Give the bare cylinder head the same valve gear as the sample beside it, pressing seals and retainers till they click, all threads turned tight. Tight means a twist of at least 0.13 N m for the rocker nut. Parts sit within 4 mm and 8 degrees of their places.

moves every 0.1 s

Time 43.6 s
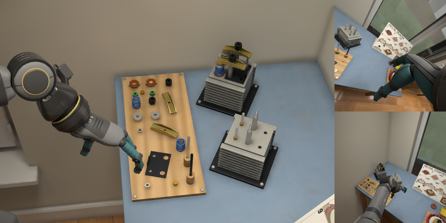C550 R475684381500600500596500473081t513490603i518589604m503590605e378639351

R500500499
R500497499
R500490499e500491500
R501481499e500482500
R501473499e500475500
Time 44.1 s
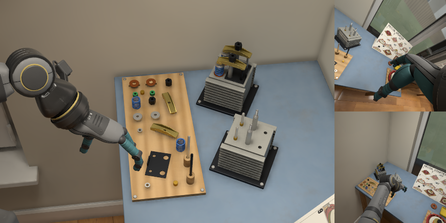C550 R475681381500600500596500473081t513490603i518589604m503590605e378636351

R501472499e500474500
R500474499e500475500
R500481499e500477500
hold
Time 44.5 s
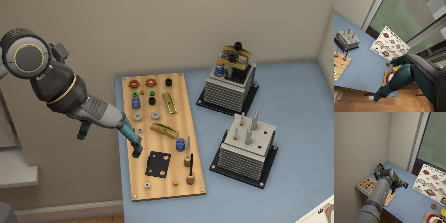C550 R475672381500600500596500473081t513490603i518589604m503590605e378627351

hold
hold
hold
hold
hold
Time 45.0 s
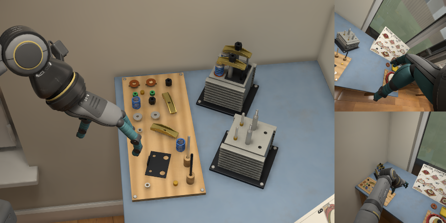C550 R475671381500600500596500473081t513490603i518589604m503590605e378626351

B501504503
B504513511
B507526522
B510538532
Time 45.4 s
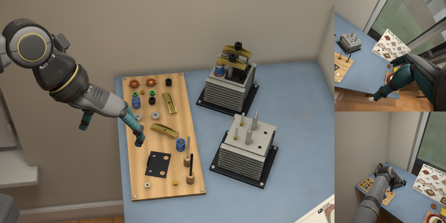C550 R476671388500600500597500475081t513490603i518589604m503590605e381626356

B513548540
B515556547
B515563552
B516567555
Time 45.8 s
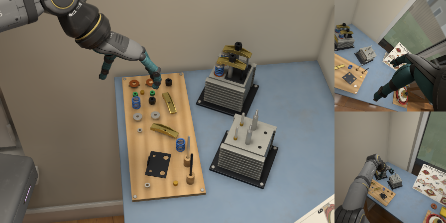C550 R482671422500600500599500488081t513490603i518589604m503590605e392626377

B516567556
B516565555
B514560551
B513553544
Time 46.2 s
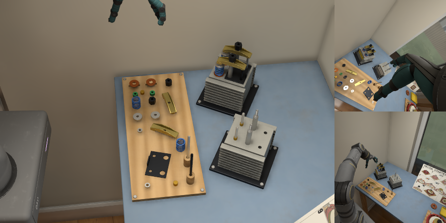C550 R483671464500600500600500503081t513490603i518589604m503590605e401626405

B511543536
B509532527
B506520517
hold
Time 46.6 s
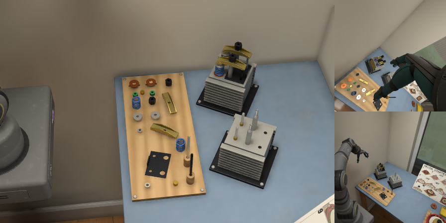C550 R481671485500600500599500511081t513490603i518589604m503590605e403626421

hold
hold
hold
hold
